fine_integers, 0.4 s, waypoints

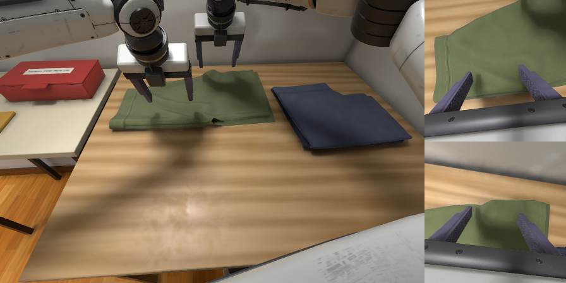R 720 -203 858, 43 -10 -90, -22 -98 1, 100. L 576 -24 858, 43 -9 -90, -21 -98 0, 100. Base. Head -16 50. Camera 144 -21 1160, 62 -18 -77, -27 -96 0
72004,-20348,85825,29868,-3317,6907,9953,57576,-2381,85831,29966,-3245,6973,10015,0,0,0,-2783,8718

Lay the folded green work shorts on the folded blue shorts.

73503,-15025,83773,29781,-3210,7331,9953,54727,-10757,83820,29865,-3270,7383,10015,-14,1,0,-2779,8717
